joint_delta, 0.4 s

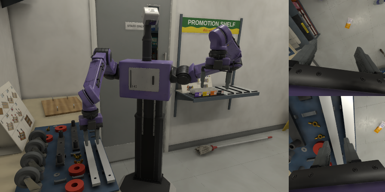R joints 121 -12 6 60 21 -72 -1, 624 -117 109, -1 -1 -100, -56 83 0, 35. L joints 152 68 55 98 58 142 151, 438 392 357, 0 0 -100, 0 100 0, 94. Torso joints 780. Base. Camera 1354 279 550, -94 -21 -27, -22 97 2

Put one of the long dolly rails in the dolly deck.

R411496490387498476513500 L500500500500500501499500 B500500500
